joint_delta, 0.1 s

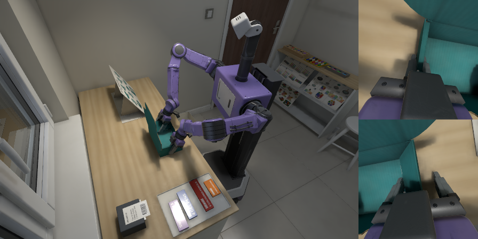R joints 120 24 28 117 -120 -42 118, 508 -157 772, 49 3 -87, 13 -99 3, 78. L joints 106 16 47 113 -104 -69 137, 479 70 766, 48 8 -87, 13 -99 -2, 13. Torso joints 692. Base. Camera 652 797 1746, -22 -70 -69, -96 28 2

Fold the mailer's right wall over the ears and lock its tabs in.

R501502499501498501499468 L500492498496509491500487 B500500500
